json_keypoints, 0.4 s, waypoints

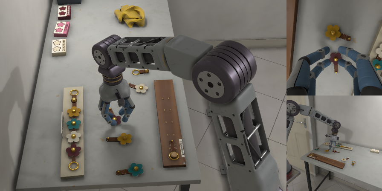R 689 -339 51, -4 12 -99, 95 31 -1, 19, tips 18 -17 147, 18 17 147, -18 17 146, -18 -17 147. Base. Camera 650 454 978, -4 -69 -72, -100 5 1
{"arm": {"points": [694.3, -352.9, 170.2, 670.6, -344.6, 51.3, 707.3, -332.7, 51.1], "thumb": [18.4, -17.4, 146.7], "index": [18.4, 17.2, 146.5], "middle": [-18.4, 17.1, 146.5], "ring": [-18.4, -17.3, 146.5]}, "base": [0.0, 0.0, 0.000]}

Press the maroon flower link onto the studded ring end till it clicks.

{"arm": {"points": [698.6, -355.1, 163.8, 675.0, -347.1, 44.8, 711.8, -334.8, 44.6], "thumb": [18.4, -16.7, 146.8], "index": [18.4, 17.8, 146.7], "middle": [-18.4, 17.2, 146.8], "ring": [-18.4, -16.6, 146.6]}}
